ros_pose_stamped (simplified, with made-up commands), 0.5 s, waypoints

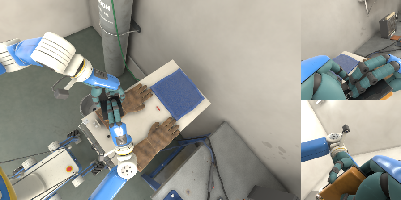R 534 -47 197, 41 91 -12, 5 12 99, 13, tips 16 38 123, 21 65 127, 5 66 126. L 538 -35 207, -14 -34 -93, -91 41 -1, 40, tips 15 -10 124, 15 -84 125, 6 -45 63. Base. Camera 453 -176 728, 36 11 -92, 75 -63 22
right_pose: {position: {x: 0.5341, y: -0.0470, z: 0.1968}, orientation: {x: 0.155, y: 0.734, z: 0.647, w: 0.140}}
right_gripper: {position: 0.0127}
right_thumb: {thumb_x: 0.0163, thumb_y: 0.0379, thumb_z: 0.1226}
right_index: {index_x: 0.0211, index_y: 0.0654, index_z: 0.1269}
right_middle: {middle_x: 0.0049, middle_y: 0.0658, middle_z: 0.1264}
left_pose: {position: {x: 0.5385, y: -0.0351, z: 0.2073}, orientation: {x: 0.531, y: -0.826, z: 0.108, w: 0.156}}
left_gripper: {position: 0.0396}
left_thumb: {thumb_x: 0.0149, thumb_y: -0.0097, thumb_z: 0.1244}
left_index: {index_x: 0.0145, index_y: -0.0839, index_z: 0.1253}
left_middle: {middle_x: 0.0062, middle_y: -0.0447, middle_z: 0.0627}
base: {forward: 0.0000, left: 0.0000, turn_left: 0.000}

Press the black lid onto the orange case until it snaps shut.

right_pose: {position: {x: 0.5350, y: -0.0463, z: 0.2112}, orientation: {x: 0.157, y: 0.738, z: 0.641, w: 0.138}}
right_gripper: {position: 0.0001}
right_thumb: {thumb_x: 0.0166, thumb_y: 0.0423, thumb_z: 0.1209}
right_index: {index_x: 0.0209, index_y: 0.0517, index_z: 0.1226}
right_middle: {middle_x: 0.0047, middle_y: 0.0583, middle_z: 0.1241}
left_pose: {position: {x: 0.5401, y: -0.0343, z: 0.2162}, orientation: {x: 0.531, y: -0.826, z: 0.113, w: 0.154}}
left_gripper: {position: 0.0247}
left_thumb: {thumb_x: 0.0173, thumb_y: -0.0435, thumb_z: 0.1173}
left_index: {index_x: 0.0179, index_y: -0.0507, index_z: 0.1182}
left_middle: {middle_x: 0.0062, middle_y: -0.0447, middle_z: 0.0626}
base: {forward: -0.0001, left: 0.0000, turn_left: 0.000}
